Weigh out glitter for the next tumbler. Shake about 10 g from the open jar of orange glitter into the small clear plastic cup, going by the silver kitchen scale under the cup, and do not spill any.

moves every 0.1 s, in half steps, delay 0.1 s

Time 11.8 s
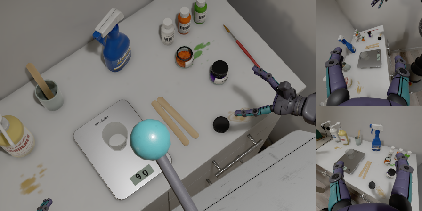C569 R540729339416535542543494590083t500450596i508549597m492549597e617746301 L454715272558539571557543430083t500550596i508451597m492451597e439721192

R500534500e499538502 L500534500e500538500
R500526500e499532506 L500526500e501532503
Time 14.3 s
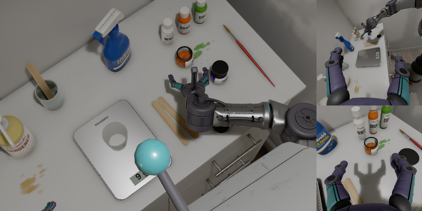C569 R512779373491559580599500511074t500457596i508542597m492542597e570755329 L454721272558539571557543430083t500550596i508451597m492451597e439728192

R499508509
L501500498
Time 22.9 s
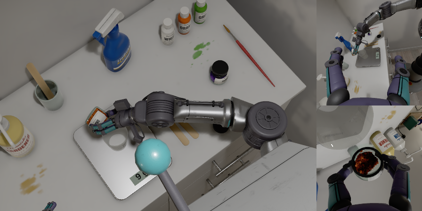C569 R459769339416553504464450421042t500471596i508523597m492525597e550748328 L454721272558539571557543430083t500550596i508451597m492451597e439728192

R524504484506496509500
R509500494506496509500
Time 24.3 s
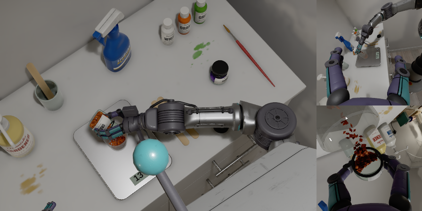C569 R462769336407537504478454414042t500471596i508523597m492525597e557753329 L454721272558539571557543430083t500550596i508451597m492451597e439728192

hold
hold
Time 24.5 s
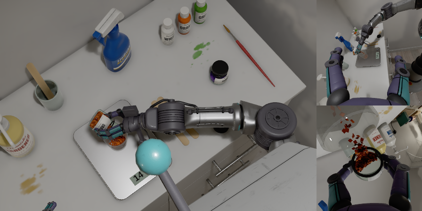C569 R461769336407537504478454414042t500471596i508523597m492525597e557753329 L454721272558539571557543430083t500550596i508451597m492451597e439728192

hold
hold
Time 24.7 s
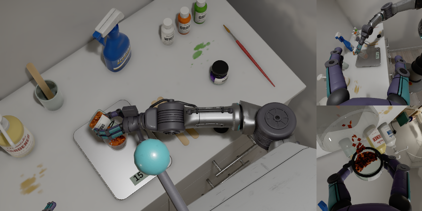C569 R461769336407537504478454414042t500471596i508523597m492525597e557753329 L454721272558539571557543430083t500550596i508451597m492451597e439728192

hold
hold
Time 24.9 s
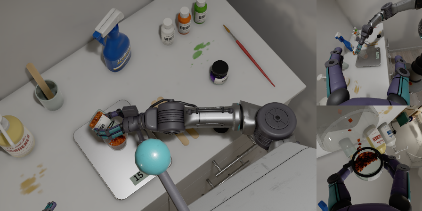C569 R461769336407537504478454414042t500471596i508523597m492525597e557753329 L454721272558539571557543430083t500550596i508451597m492451597e439728192

hold
hold
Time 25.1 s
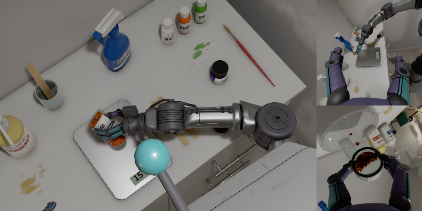C569 R461769336407537504478454414042t500471596i508523597m492525597e557753329 L454721272558539571557543430083t500550596i508451597m492451597e439728192

hold
hold
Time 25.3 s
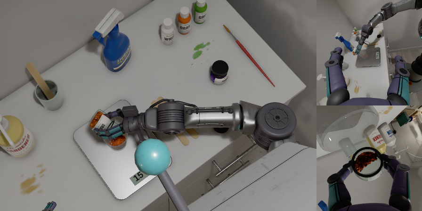C569 R461769337407537504478454414042t500471596i508523597m492525597e557753329 L454721272558539571557543430083t500550596i508451597m492451597e439728192

hold
hold
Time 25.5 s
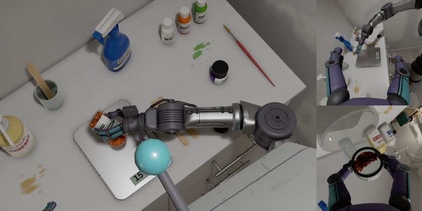C569 R461769337407537504478454414042t500471596i508523597m492525597e557753329 L454721272558539571557543430083t500550596i508451597m492451597e439728192

R493494503502500501500
R490492505
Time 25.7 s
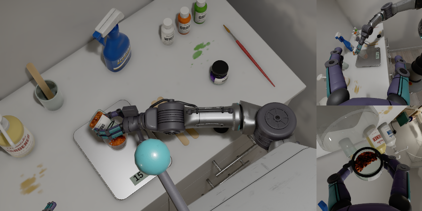C569 R461769337407536504478455414042t500471596i508523597m492525597e556752329 L454721272558539571557543430083t500550596i508451597m492451597e439728192

R507502497502500504500
R522510488
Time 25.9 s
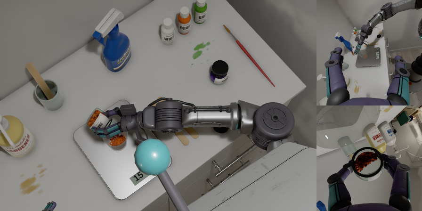C569 R461769337407535505479455413042t500471596i508523597m492525597e556753329 L454721272558539571557543430083t500550596i508451597m492451597e439728192

R507502497502498504500
R486490508502498504500
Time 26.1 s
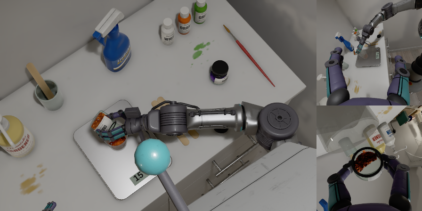C569 R462769336406534504480455413042t500471596i508523597m492525597e558753329 L454721272558539571557544430083t500550596i508451597m492451597e439728192

R496496502502500504500
R515508491501500503500
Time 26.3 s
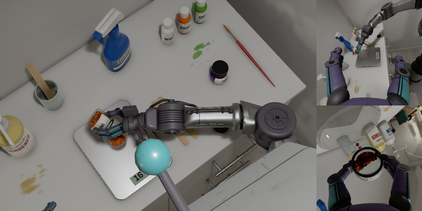C569 R462769336406532505481456412042t500471596i508523597m492525597e557753329 L454721272558539571557543430083t500550596i508451597m492451597e439728192

R507502497502500504500
R486490508502500504500
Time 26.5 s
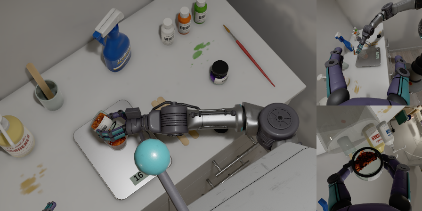C569 R463769336405531505481456412042t500471596i508523597m492525597e558754329 L454721272558539571557544430083t500550596i508451597m492451597e439728192

R496498500502498504500
R518510490
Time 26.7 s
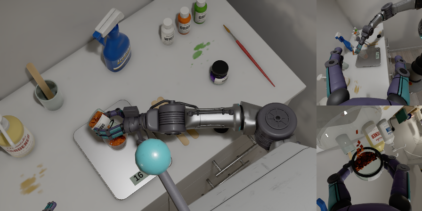C569 R461769336405530504482457412042t500471596i508523597m492525597e558753329 L454721272558539571557543430083t500550596i508451597m492451597e439728192

R515506495501500503500
R496494502
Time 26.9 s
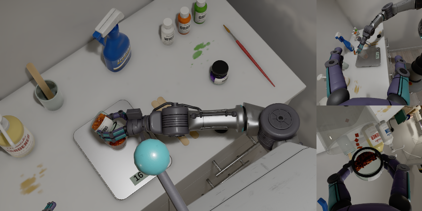C569 R463769336404529504483457412042t500471596i508523597m492525597e560755329 L454721272558539571557544430083t500550596i508451597m492451597e439728192

R489492503
hold
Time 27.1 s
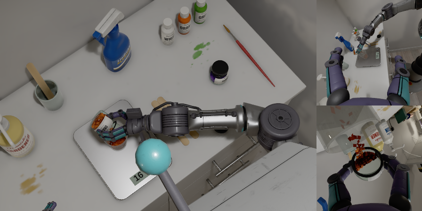C569 R462769336404529504483457412042t500471596i508523597m492525597e558754329 L454721272558539571557543430083t500550596i508451597m492451597e439728192

hold
hold
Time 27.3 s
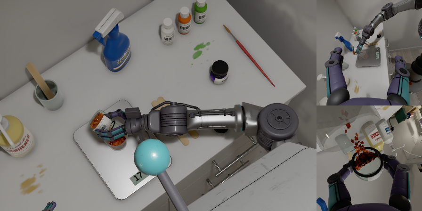C569 R462769336404529504483457412042t500471596i508523597m492525597e558754329 L454721272558539571557543430083t500550596i508451597m492451597e439728192

hold
hold
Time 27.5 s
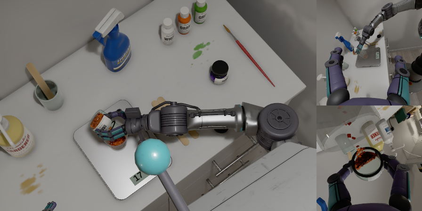C569 R462769336404529504483457412042t500471596i508523597m492525597e558754329 L454721272558539571557543430083t500550596i508451597m492451597e439728192

hold
hold
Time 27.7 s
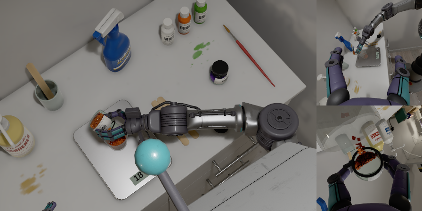C569 R462769336404529505483457412042t500471596i508523597m492525597e558754329 L454721272558539571557543430083t500550596i508451597m492451597e439728192

hold
hold
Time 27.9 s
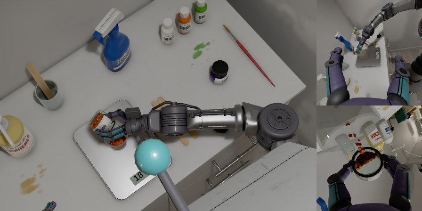C569 R462769336404529505483457412042t500471596i508523597m492525597e558754329 L454721272558539571557543430083t500550596i508451597m492451597e439728192

hold
hold
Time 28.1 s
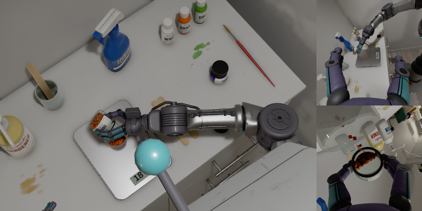C569 R462769336404529505483457412042t500471596i508523597m492525597e558754329 L454721272558539571557543430083t500550596i508451597m492451597e439728192

hold
hold
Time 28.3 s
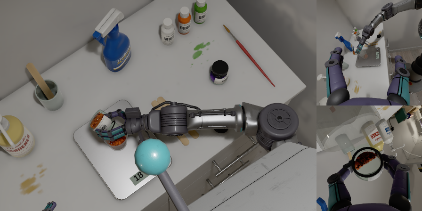C569 R462769336404529505483457412042t500471596i508523597m492525597e558754329 L454721272558539571557543430083t500550596i508451597m492451597e439728192

hold
hold
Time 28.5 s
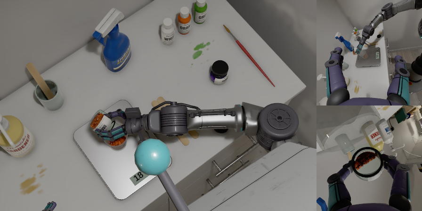C569 R462769336404529505483457412042t500471596i508523597m492525597e558754329 L454721272558539571557543430083t500550596i508451597m492451597e439728192

hold
hold
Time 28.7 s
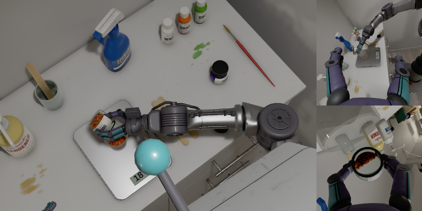C569 R462769336404529505483457412042t500471596i508523597m492525597e558754329 L454721272558539571557543430083t500550596i508451597m492451597e439728192

R493496503
R490492505502500501500
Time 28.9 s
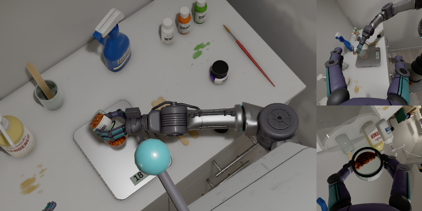C569 R461768336404529504483457412042t500471596i508523597m492525597e558753329 L454721272558539571557543430083t500550596i508451597m492451597e439728192

R507502497501500503500
R522514488501500503500
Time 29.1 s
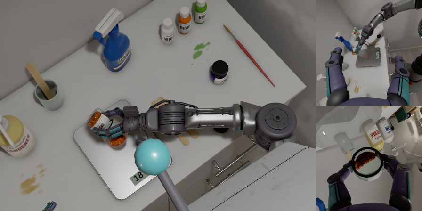C569 R462769336404528505483457411042t500471596i508523597m492525597e558754329 L454721272558539571557543430083t500550596i508451597m492451597e439728192

R513508494
R495496504
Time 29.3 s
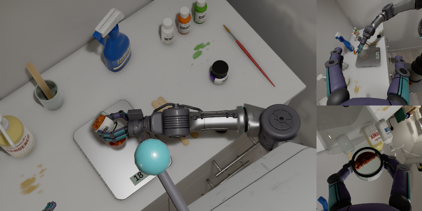C569 R463769336404527505483457411042t500471596i508523597m492525597e560756329 L454721272558539571557544430083t500550596i508451597m492451597e439728192

R491492504
hold
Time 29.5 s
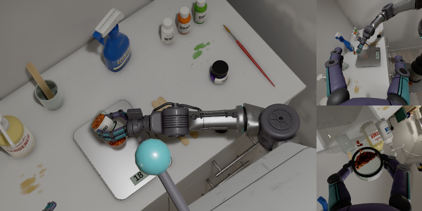C569 R462769336404527505483457411042t500471596i508523597m492525597e559754329 L454721272558539571557543430083t500550596i508451597m492451597e439728192

hold
hold
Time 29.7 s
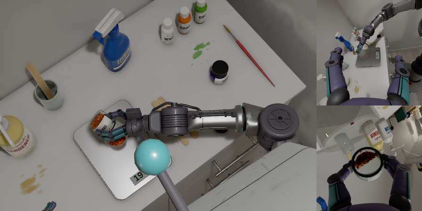C569 R462768336404527505483457411042t500471596i508523597m492525597e559754329 L454721272558539571557543430083t500550596i508451597m492451597e439728192

hold
hold
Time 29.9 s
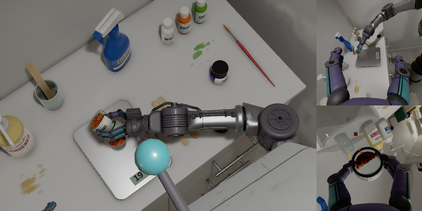C569 R462768336404527505483457411042t500471596i508523597m492525597e559754329 L454721272558539571557543430083t500550596i508451597m492451597e439728192

hold
hold
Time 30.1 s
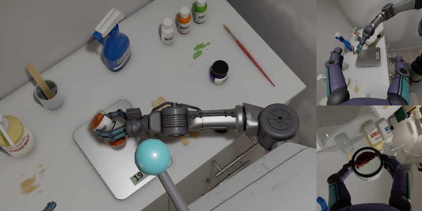C569 R462768336404527505483457411042t500471596i508523597m492525597e559754329 L454721272558539571557543430083t500550596i508451597m492451597e439728192

R500500500
hold
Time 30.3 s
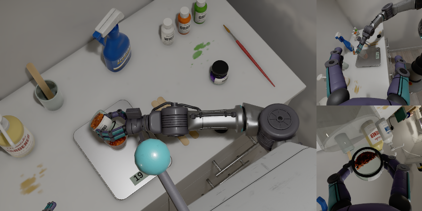C569 R462768336404527505483457411042t500471596i508523597m492525597e559754329 L454721272558539571557543430083t500550596i508451597m492451597e439728192

hold
R496500502492502486500
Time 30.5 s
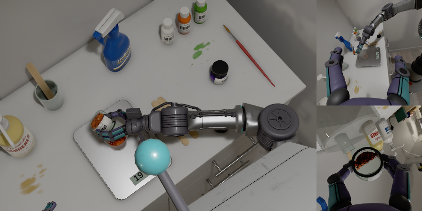C569 R462769336404527505483457411042t500471596i508523597m492525597e559754329 L454721272558539571557543430083t500550596i508451597m492451597e439728192

R492502505483506471500
R490500508475510461500
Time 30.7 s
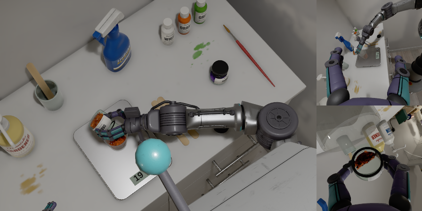C569 R461769337408538505477454414042t500471596i508523597m492525597e556750329 L454721272558539571557543430083t500550596i508451597m492451597e439728192

R492498509469514459500
R495498511461522468500e467482493
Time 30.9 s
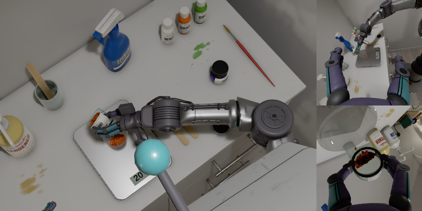C569 R460769338415552504465449421042t500471596i508523597m492525597e552746329 L454721272558539571557543430083t500550596i508451597m492451597e439728192

R500498512458528481500
R503500511456532491500
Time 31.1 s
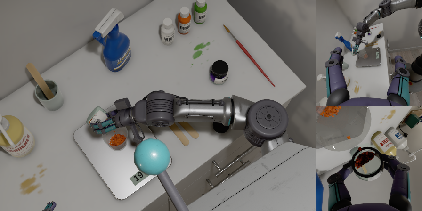C569 R460769339420559504453441434042t500471596i508523597m492525597e550745328 L454721272558539571557544430083t500550596i508451597m492451597e439728192

R504498512454534497500
R505498510455534500500
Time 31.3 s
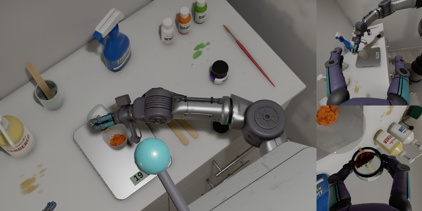C569 R461769340421561504445432452042t500471596i508523597m492525597e549745328 L454721272558539571557543430083t500550596i508451597m492451597e439728192

R505496510456534503500
R508496510456536503500
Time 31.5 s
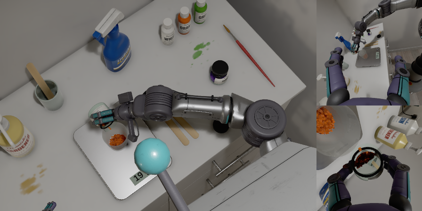C569 R461769341421561504440425471042t500471596i508523597m492525597e550744328 L454721272558539571557543430083t500550596i508451597m492451597e439728192

R510494511456536503500
R515494517456534503500
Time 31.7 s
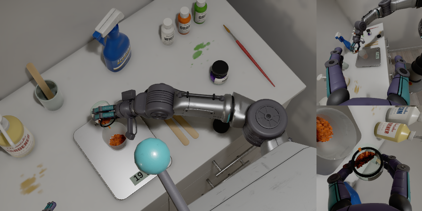C569 R462769342421561504439421492042t500471596i508523597m492525597e550744328 L454721272558539571557543430083t500550596i508451597m492451597e439728192

R523492524456536503500
R530490528458538502500e525500506
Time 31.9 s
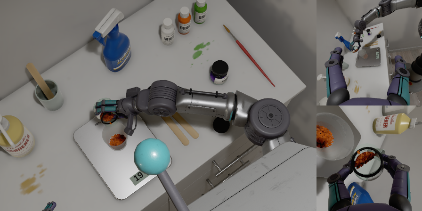C569 R465768345421561504440421513042t500471596i508523597m492525597e552744329 L454721272558539571557543430083t500550596i508451597m492451597e439728192

R534490533460540503500e526500504
R534494533464544505500e526500507
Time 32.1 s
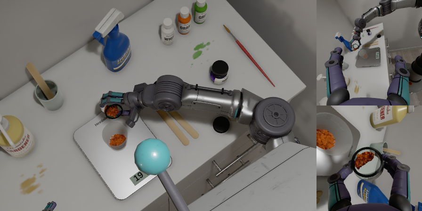C569 R468767349421561507444424534042t500471596i508523597m492525597e555744329 L454721272558539571557543430083t500550596i508451597m492451597e439728192

R534494533466546505500
R534496533468546506500
